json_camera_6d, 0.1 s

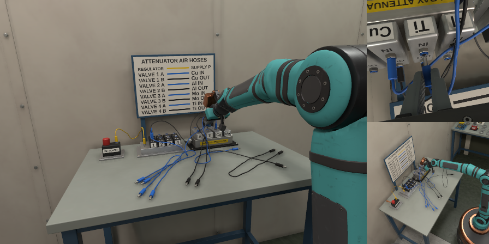R 126 1 1049, -30 41 86, -92 12 -38, 11. Camera 380, -4 -97 -24
{"arm": {"position": [0.126, 0.001, 1.049], "rotation": [0.259, 0.905, -0.336, -0.919, 0.124, -0.375], "gripper": 0.011}}

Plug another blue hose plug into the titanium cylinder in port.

{"arm": {"position": [0.124, 0.001, 1.051], "rotation": [0.258, 0.907, -0.333, -0.918, 0.123, -0.376], "gripper": 0.000}}
